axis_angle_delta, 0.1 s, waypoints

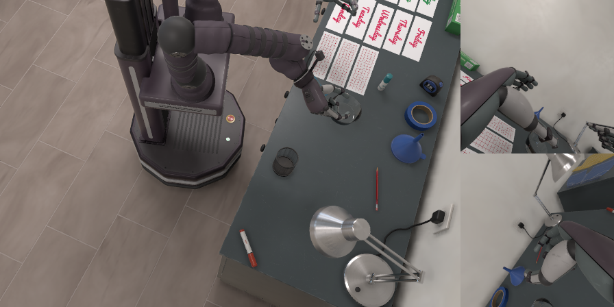R 567 -289 1131, 89 13 -43, 9 -99 -11, 26, tips 15 11 140, 15 69 141, 6 35 80, -9 32 71, -22 32 63. L 533 88 1099, 26 -97 -1, -92 -24 -29, 114, tips 15 24 137, 21 -109 141, 4 -109 141, -13 -110 136, -28 -111 118. Camera 215 -969 2271, 1 38 -92, 99 11 6

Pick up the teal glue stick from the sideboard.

right position: 5.6 6.5 -3.3; rotation: -0.39 0.49 0.78 14.2; gripper: 2.3; thumb: 0.0 0.2 0.0; index: 0.0 -0.1 0.0; ring: 0.0 0.0 -0.1; little: 0.0 0.0 0.0
left position: 0.0 0.0 0.0; rotation: -0.11 -0.84 -0.53 0.1
